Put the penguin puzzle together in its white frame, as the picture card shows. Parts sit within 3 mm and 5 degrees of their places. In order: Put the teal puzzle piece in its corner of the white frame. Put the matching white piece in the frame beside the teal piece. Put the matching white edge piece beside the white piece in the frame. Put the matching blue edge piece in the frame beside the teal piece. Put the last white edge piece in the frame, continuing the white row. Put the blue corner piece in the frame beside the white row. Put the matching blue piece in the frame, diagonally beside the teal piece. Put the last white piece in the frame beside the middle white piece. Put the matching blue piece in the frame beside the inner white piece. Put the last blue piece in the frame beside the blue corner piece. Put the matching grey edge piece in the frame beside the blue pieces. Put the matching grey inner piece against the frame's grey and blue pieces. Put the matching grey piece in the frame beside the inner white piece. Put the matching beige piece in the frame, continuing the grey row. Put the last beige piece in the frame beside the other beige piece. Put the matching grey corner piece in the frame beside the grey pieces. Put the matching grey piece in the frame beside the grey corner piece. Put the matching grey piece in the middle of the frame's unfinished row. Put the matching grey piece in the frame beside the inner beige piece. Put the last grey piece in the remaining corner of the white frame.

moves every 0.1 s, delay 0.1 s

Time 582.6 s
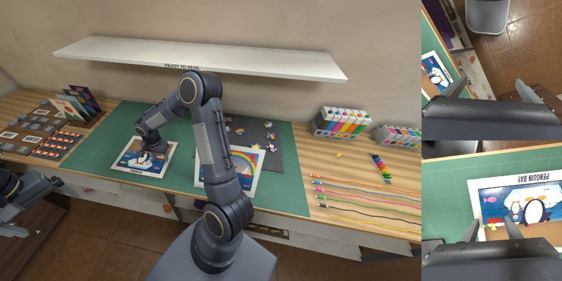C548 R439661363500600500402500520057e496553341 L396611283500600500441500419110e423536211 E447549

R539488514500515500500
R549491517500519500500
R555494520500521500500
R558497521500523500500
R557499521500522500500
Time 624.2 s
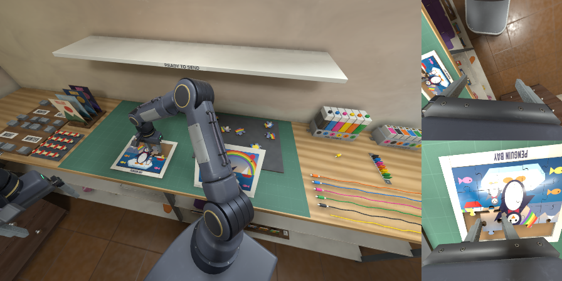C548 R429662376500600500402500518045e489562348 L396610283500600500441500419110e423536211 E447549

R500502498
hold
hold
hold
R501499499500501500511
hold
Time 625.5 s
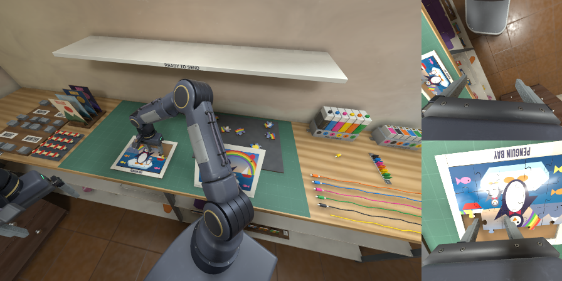C548 R429664375500600500402500519056e489563348 L396610283500600500441500419110e423536211 E447549

hold
R500496499500499500500
R501490500
R506485502500497501500
R515483506500492501500
R528484511500485500500
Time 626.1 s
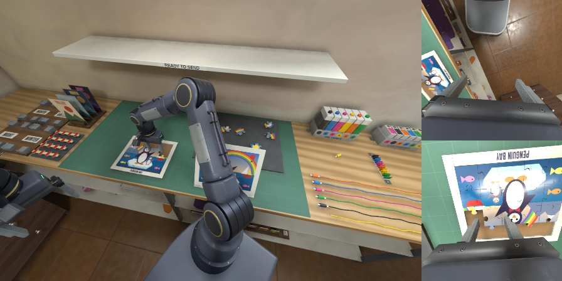C548 R430660376500600500401500515056e491561348 L396610283500600500441500419110e423536211 E447549

R540487517500478499500
R550491522500473500500e538494504
R556495524500469500500e541496503
R559497525500468500500e539497501
R560499525500467500500e536499500
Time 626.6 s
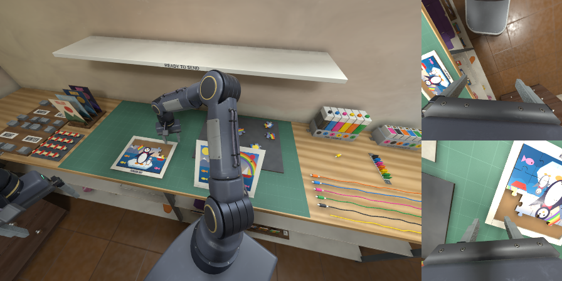C548 R453655387500600500404500471056e507557348 L396611283500600500441500419110e423536211 E447549

R560499525500466500500e535500499
R559500525500466500500
R560499526501466500500
R560499525501466500500
R559498525501466500500
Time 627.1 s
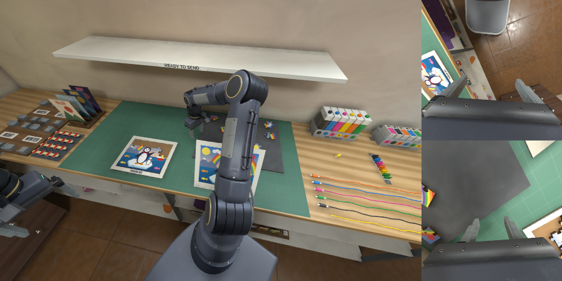C548 R484655401499600500438499422056e525557348 L396611283500600500441500419110e423536211 E447549

R560499525500466499500
R558500524500468499500
R551499522500471500500e523514503
R543499518500475500500e520514503
R534499514501480500500e515511503
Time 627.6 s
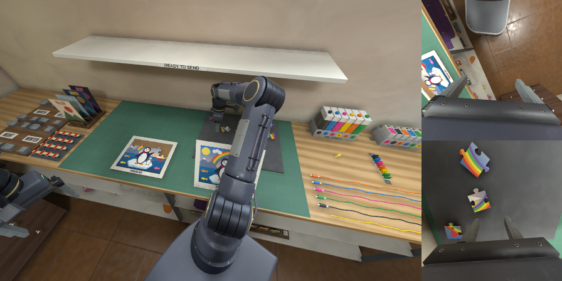C548 R513655414500600499489499401056e538562348 L396611283500600500441500419110e423536211 E447549

R522499509501487500500
R513499504501493499500
R506499501500497499500
R502499499500499500500
hold
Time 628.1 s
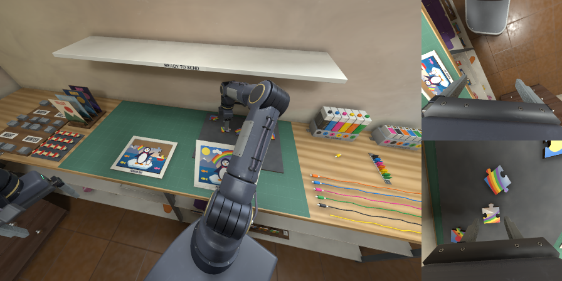C548 R522655418500600500506500400056e543566349 L395611283500600500441500419110e423536211 E447549

hold
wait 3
R499498499
hold
hold
hold
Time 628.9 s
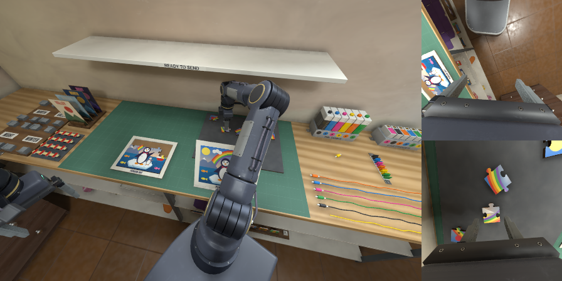C548 R521655418500600500507500400056e543566349 L396611283500600500441500419110e423536211 E447549

R500505499
R500510499
R500514499
R500515499
R499514499
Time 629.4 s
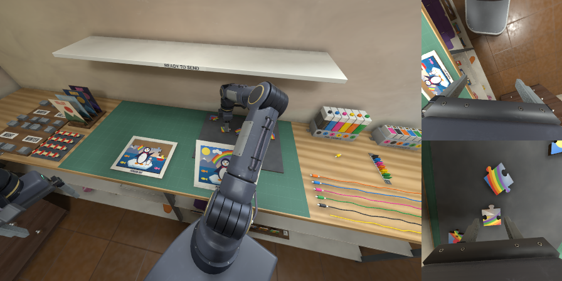C548 R521660418500600500507500400056e543567351 L396611283500600500441500419110e423536211 E447549

R500511499
R500507499
R500503498
R500500498
hold
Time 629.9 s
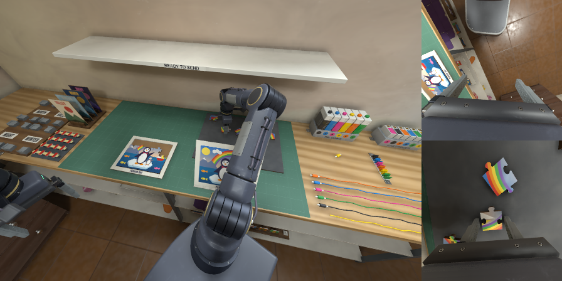C548 R521665418500600500506500400056e543570352 L396611283500600500441500419110e423536211 E447549

hold
R501499499500500500460
R500499499500500500460
R500499499500500500460
R500499499500500500460
R500499499500500500490
R500498499500500500490
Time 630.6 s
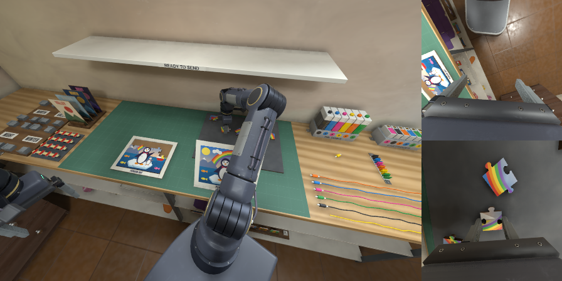C548 R521665418500600499506499400045e543570352 L396611283500600500441500419110e423536211 E447549

R500495499501500500490
R500489498
R496484496500504500500
R491481494500511500500
R483481490500520500500
R475485485500529500500
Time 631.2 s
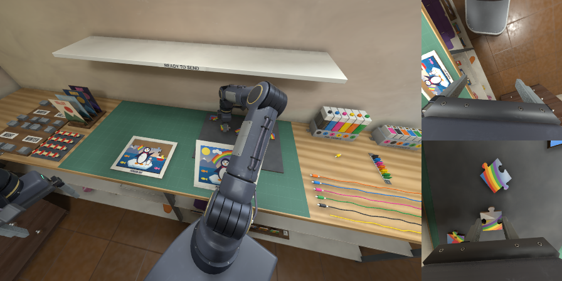C548 R519659417500600500500500400045e542566350 L395611283500600500441500419110e423536211 E447549

R469491482500536500500
R465494480500542500500e484487495
R464496479499544500500
R463498479499544500500
R463498479500544500500
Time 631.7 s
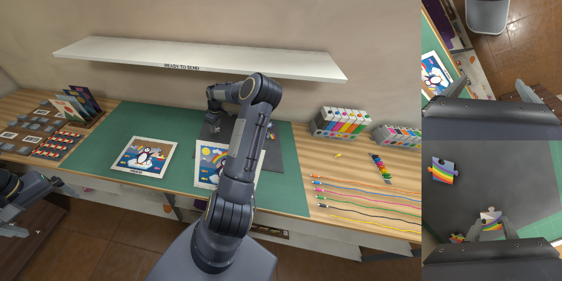C548 R504655408500600500438500421045e534558347 L396611283500600500441500419110e423536211 E447549

R463499479500544500500
R464499479500544500500
R463499479500545500500
R462499478501545500500e481495497
R463499478500545501500
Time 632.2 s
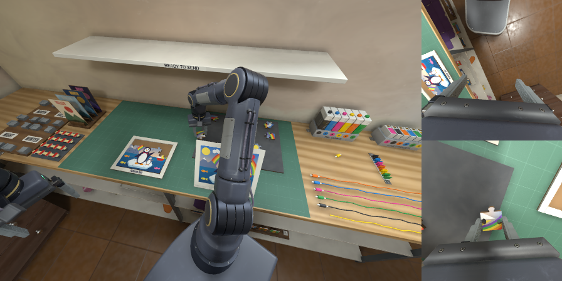C548 R484655398500600500401500489045e523553345 L396611283500600500441500419110e423536211 E447549

R463499479500545501500
R464498479500544500500
R462499478500545500500
R463499479500545500500
R463500479500545500500
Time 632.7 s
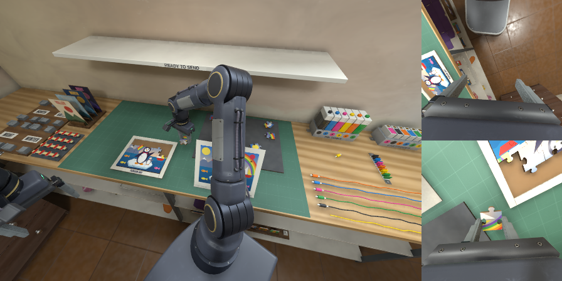C548 R465655387500600500423500563045e512551343 L396610283500600500441500419110e423536211 E447549

R464501479500544500500e475500497
R465503480500543500500e475502497
R468506482501540500500e474503497
R473508484501532500500
R479509487500526501500
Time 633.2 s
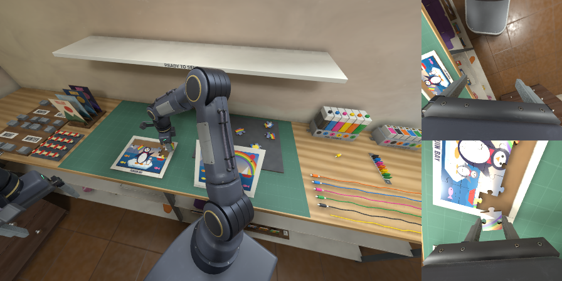C548 R447656377500600500489500599045e498551340 L396610283500600500441500419110e423536211 E447549

R486508492500518501500
R493505495500510500500
R497502497500504500500
hold
hold
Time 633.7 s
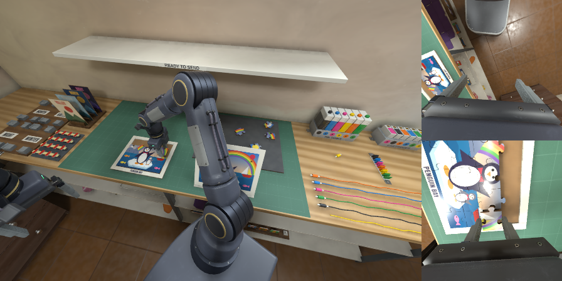C548 R440660373500600500518500598045e492552340 L396610283500600500441500419110e423536211 E447549

hold
hold
hold
R501499499
hold
R501499500
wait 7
R502502499
R502504500
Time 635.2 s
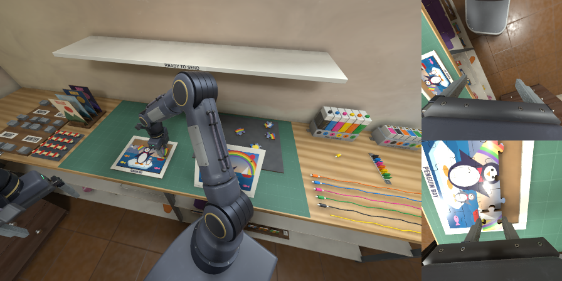C548 R440660373500600500518500598045e492552340 L396610283500600500441500419110e423536211 E447549

R502508500
R501509500
R501507499
R500502499
R500499499500501500500
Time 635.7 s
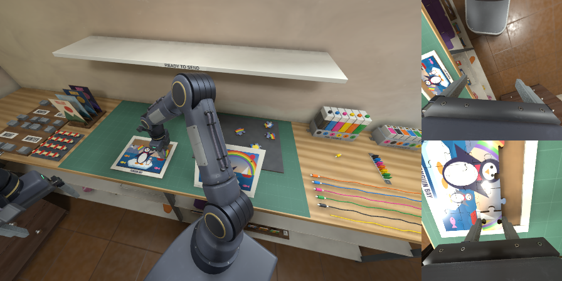C548 R441664373500600500518500598045e490554341 L396610283500600500441500419110e423536211 E447549

R500499499
hold
hold
R500499499500500500511
hold
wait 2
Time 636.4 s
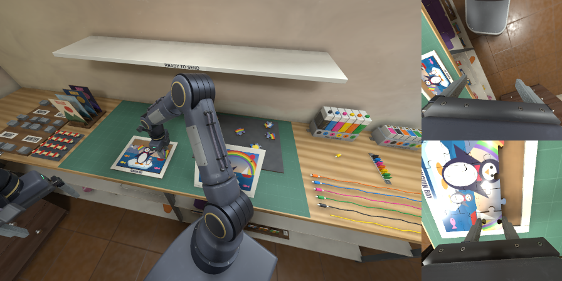C548 R440664373500600500519500598050e490554341 L396610283500600500441500419110e423536211 E447549

hold
hold
R501496499
R501491499501499500500
R505485502501495500500
R512482505500490500500
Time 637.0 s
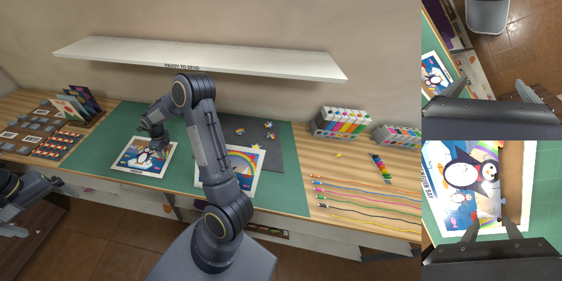C548 R440663373500600500518500598056e491553340 L396610283500600500441500419110e423536211 E447549

R522484510500482500500
R532488514500472500500
R540491517500465500500
R546494518500461500500
R549497517500458500500e534499504
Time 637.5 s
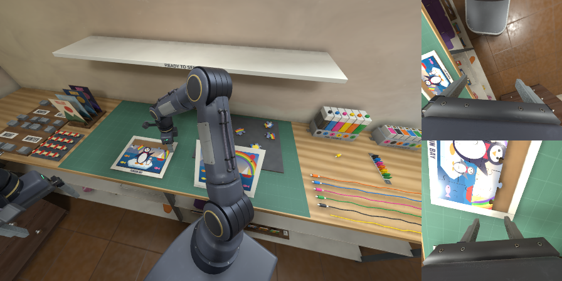C548 R453656379500600500480500598056e502550340 L396610283500600500441500419110e423536211 E447549

R548499515500458500500e533500503
R550499513500457500500
R550499512500458500500
R550499509500458500500
R551499508500458499500
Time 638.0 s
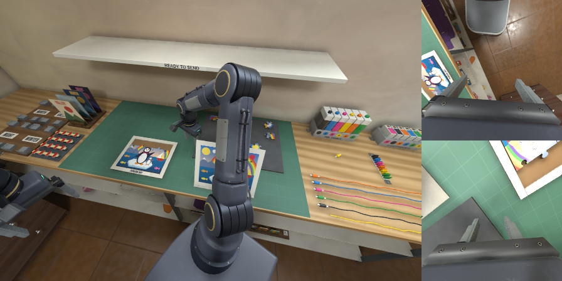C548 R478655388500600500418500558056e519549340 L396611283500600500441500419110e423536211 E447549

R550499506500458499500
R550499504500458500500
R551499503500458500500
R552499501500457500500
R551499499500458500500
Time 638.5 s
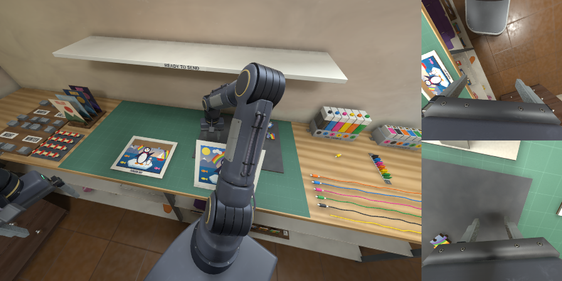C548 R505655392500600500401500486056e531548336 L396611283500600500441500419110e423536211 E447549

R551499497501459500500
R552499496501457500500e519500490
R550499494500458499500e518501490
R551499492500458499500
R551499490500457500500
